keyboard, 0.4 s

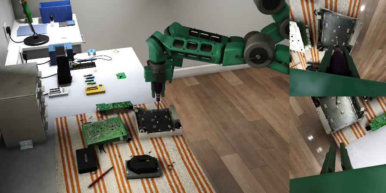R 89 783 1382, -16 88 -44, -99 -15 5, 15. L 41 749 1211, 1 100 0, 99 -1 12, 29. Camera 893, -1 53 85, 100 2 0

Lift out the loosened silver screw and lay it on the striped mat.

L> d13 r53 s24 i3 e20 j3 x29
